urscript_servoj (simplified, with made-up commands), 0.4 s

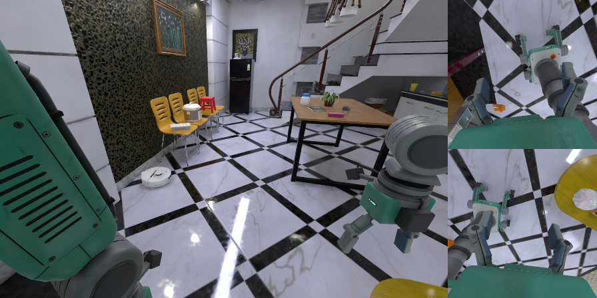R joints 139 52 48 127 -67 -74 62, 380 -291 937, 0 0 -100, 0 -100 0, 95. L joints 155 -13 28 142 -2 -10 33, 269 140 833, 0 0 -100, 0 -100 0, 116. Torso joints 218. Base. Head 0 24. Camera 135 -3 1256, 91 0 -41, 0 -100 0
right: servoj([2.4265, 0.9028, 0.8369, 2.2238, -1.1751, -1.2858, 1.0762])
right: rq_move(45)
left: servoj([2.7131, -0.2343, 0.4858, 2.4822, -0.0408, -0.1735, 0.5754])
left: rq_move(0)
set_torso([0.218])
set_base([0.000, 0.000, 0.0000])
set_head([-0.0011, 0.4211])

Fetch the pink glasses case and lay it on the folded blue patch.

right: servoj([2.4285, 0.9047, 0.8367, 2.2267, -1.1761, -1.2859, 1.0776])
left: servoj([2.7154, -0.2353, 0.4878, 2.4844, -0.0399, -0.1719, 0.5766])
set_base([0.063, 0.006, -0.0002])
